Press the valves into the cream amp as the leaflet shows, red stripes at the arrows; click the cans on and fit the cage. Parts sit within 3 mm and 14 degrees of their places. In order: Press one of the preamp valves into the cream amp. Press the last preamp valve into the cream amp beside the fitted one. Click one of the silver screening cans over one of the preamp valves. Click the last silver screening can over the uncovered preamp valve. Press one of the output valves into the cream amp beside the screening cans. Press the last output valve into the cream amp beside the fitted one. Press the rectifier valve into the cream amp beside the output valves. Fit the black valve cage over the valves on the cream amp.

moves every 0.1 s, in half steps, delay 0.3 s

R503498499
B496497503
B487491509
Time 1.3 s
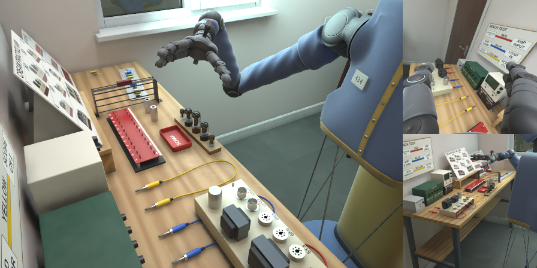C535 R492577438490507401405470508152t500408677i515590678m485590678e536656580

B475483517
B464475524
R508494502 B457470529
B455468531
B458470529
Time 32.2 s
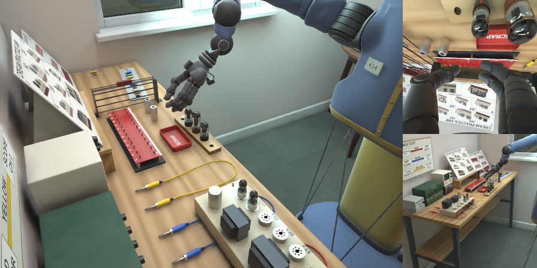C535 R467627488431570482531505405042t500467677i515532678m485532678e524534605

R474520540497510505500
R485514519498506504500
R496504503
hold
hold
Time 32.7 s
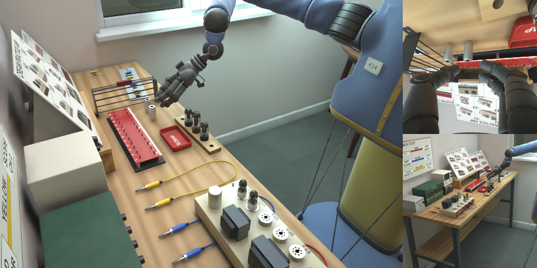C535 R457633504425565487517501401042t500467677i515532678m485532678e531549620

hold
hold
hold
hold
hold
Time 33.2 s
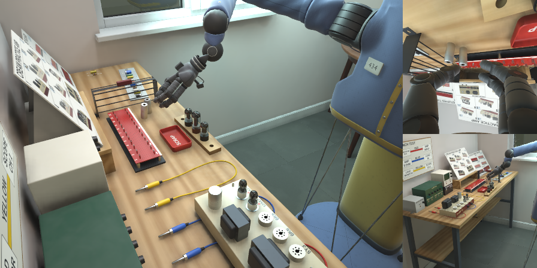C535 R456634505424564488516500401042t500467677i515532678m485532678e532550621

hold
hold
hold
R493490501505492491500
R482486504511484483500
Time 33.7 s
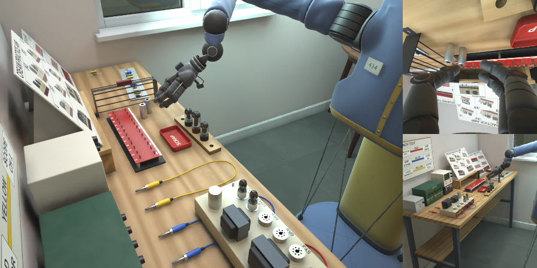C535 R456634505424564488516500401042t500467677i515532678m485532678e532550621

R477486506513480480500
R478492504514478478500
R480496503512478477500
R480496503513478475500
R482496504515478476500
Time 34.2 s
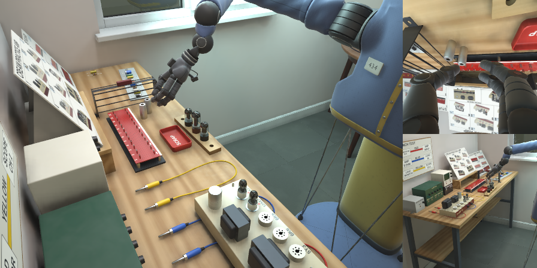C535 R452632506434574485528505404042t500467677i515532678m485532678e533550622

R483496502514480478500e483478473
R483496502514480478500e479474466
R482496504515478476500
R483498502515478476500
R481498501514480478500
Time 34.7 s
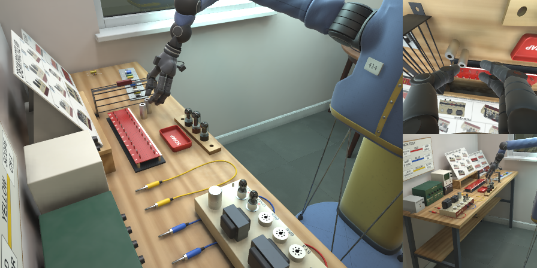C535 R447633507456588484548508413042t500467677i515532678m485532678e531545618

R481498501514480478500
R480498503515478476500
R478498502515478476500
R478500502514480478500e463474421
R481506501513482480500e464478419
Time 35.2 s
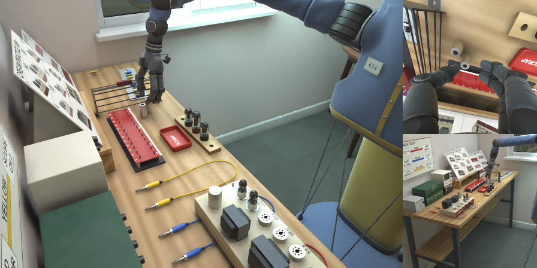C535 R442633508480597489567506426043t500467677i515532678m485532678e523539606

R484508500511484483500e470478425
R491506500507490490500e482486449
hold
hold
hold
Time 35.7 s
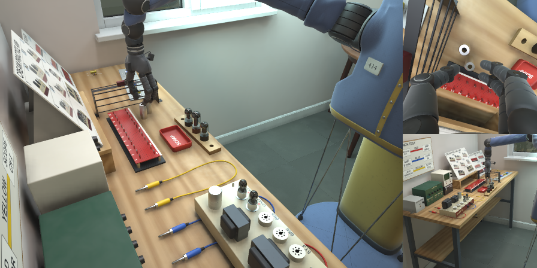C535 R437635509499600498579499439043t500467677i515532678m485532678e515532586

R502508496
R502520496501500503500
R501528498
R503528499t500504500i500495500m500497500
R503524499t500512500i500488500m500489500
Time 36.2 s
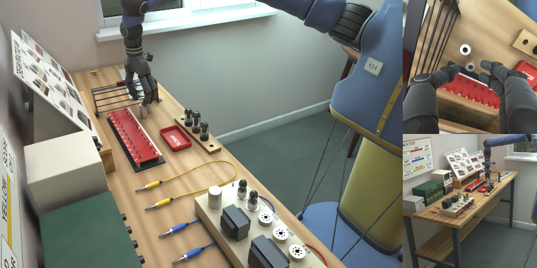C535 R436637509500600499580500440043t500467677i515532678m485532678e514531584

R503518499i500488500
R503508499t500506500i500494500m500490500
Rt500504500i500496500m500496500
Rt500505498i500496498m500498499
Rt500515494i500488495m500491496
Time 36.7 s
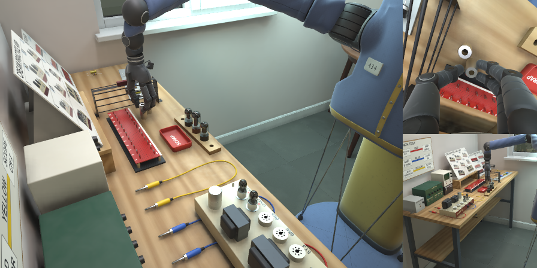C535 R436644509499600499580500440023t500477677i515521678m485523678e513535584

Rt500519492i500485494m500487495
Rt500517494i500487496m500488496
R505494498t500517493i500486495m500487495
R506482497502498501500
R510470490
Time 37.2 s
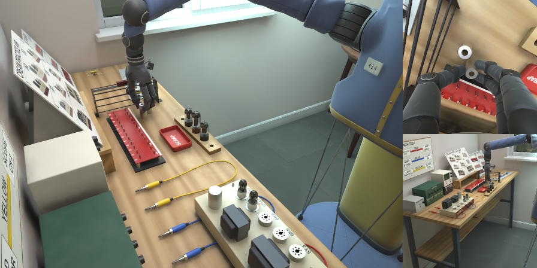C535 R436645509499600499580500440017t500480675i515519677m485520677e513535584

R525466466500496500500m500487496e498484483
R541468440500494500500e496482478
R554470425501492503500e495482472
R560470418500490504500e495484475
R563470416496488512500e501486489
